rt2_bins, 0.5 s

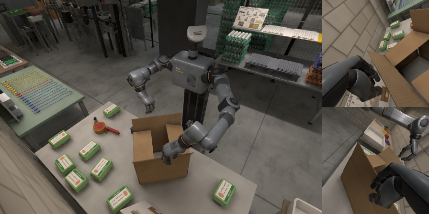R 517 -41 421, 1 -6 -100, 26 96 -5, 11, tips 17 33 124, 25 60 124, 6 60 124, -14 61 121. L 715 262 413, 0 4 -100, -68 74 3, 12, tips 17 -33 124, 25 -60 125, 6 -61 125, -14 -60 121. Base. Camera 1077 496 1154, -57 -45 -68, -59 81 -4

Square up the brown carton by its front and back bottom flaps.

0 91 126 78 151 111 159 225 128 128 128 128 128 128 128 128 128 128 128 128 148 128 86 109 104 151 227 128 128 128 128 128 128 128 128 128 128 128 128 128 128 128
